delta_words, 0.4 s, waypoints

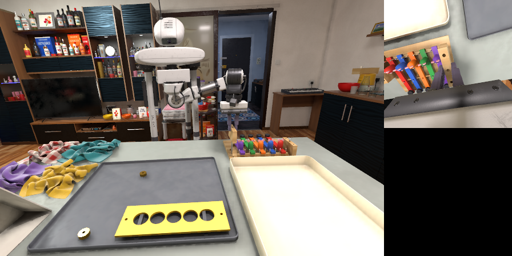R 175 264 745, 0 100 -1, -100 0 2, 17. Base. Camera 411, -1 33 95, 100 4 0

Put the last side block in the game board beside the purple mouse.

R down 14 close 17
